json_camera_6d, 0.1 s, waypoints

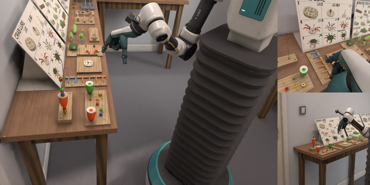R -101 -150 940, -31 88 36, -78 -45 44, 72, tips 15 -12 123, 15 105 124, 6 44 75, -10 40 66, -21 39 59. Base. Camera 691, 10 -78 -62
{"arm": {"position": [-0.101, -0.150, 0.940], "rotation": [-0.547, 0.147, -0.824, -0.780, -0.448, 0.438], "gripper": 0.072, "thumb": [0.015, -0.012, 0.123], "index": [0.015, 0.105, 0.124], "middle": [0.006, 0.044, 0.075], "ring": [-0.010, 0.040, 0.066], "little": [-0.021, 0.039, 0.059]}, "base": [0.000, 0.000, 0.000]}

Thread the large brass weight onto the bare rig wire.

{"arm": {"position": [-0.138, -0.097, 0.978], "rotation": [-0.542, 0.151, -0.827, -0.784, -0.445, 0.433], "gripper": 0.047, "thumb": [0.015, 0.003, 0.124], "index": [0.015, 0.083, 0.125], "middle": [0.006, 0.044, 0.075], "ring": [-0.010, 0.040, 0.066], "little": [-0.021, 0.039, 0.059]}, "base": [0.000, 0.000, 0.000]}
